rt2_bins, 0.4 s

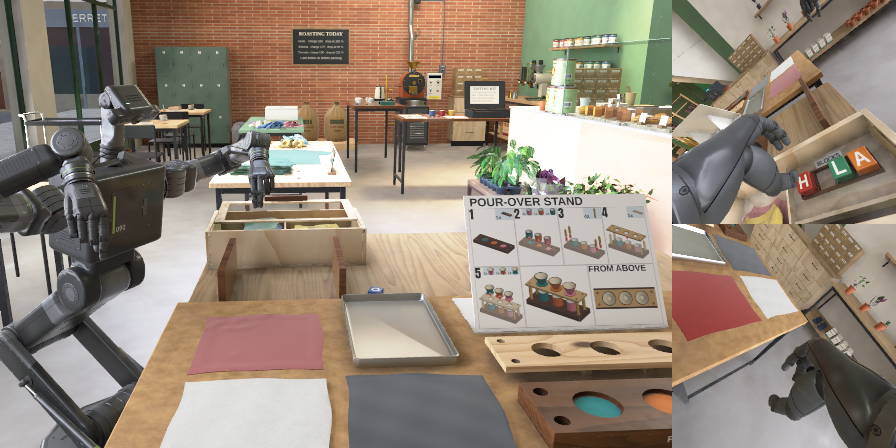R 399 -384 1032, 0 1 -100, 83 -55 0, 26, tips 16 18 124, 15 75 125, 6 44 74, -10 40 66, -22 39 60. L 357 271 988, 13 -16 -98, -57 80 -21, 39, tips 15 -19 124, 24 -74 125, 6 -74 125, -10 -40 66, -22 -39 60. Base. Camera 1319 -1208 1391, -41 87 -26, 90 43 0

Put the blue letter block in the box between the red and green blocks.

0 128 128 128 128 128 128 185 128 128 128 128 128 128 128 128 128 128 128 128 128 128 128 103 165 128 127 128 140 152 128 128 128 128 128 128 128 128 128 128 128 128 128 128 128 137 108 115
